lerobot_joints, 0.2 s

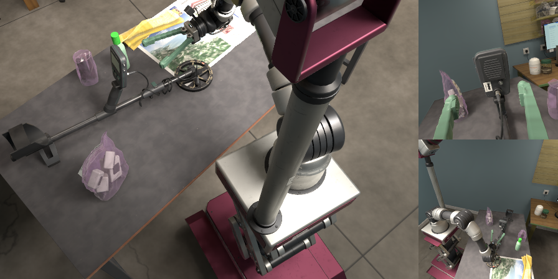R joints 9 63 0 87 75 92 28, 588 170 235, -9 99 -10, 100 9 0, 96. Torso joints 305. Camera -215 412 1142, 42 -23 -88, -49 -87 0
{"j1.pos": 8.6, "j2.pos": 62.7, "j3.pos": -0.1, "j4.pos": 87.3, "j5.pos": 75.3, "j6.pos": 91.9, "j7.pos": 28.2, "grip.pos": 100, "t1.pos": 304.9}

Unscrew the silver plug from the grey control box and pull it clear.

{"j1.pos": 9.7, "j2.pos": 64.8, "j3.pos": 1.3, "j4.pos": 86.9, "j5.pos": 77.8, "j6.pos": 92.1, "j7.pos": 27.4, "grip.pos": 100, "t1.pos": 305.1}
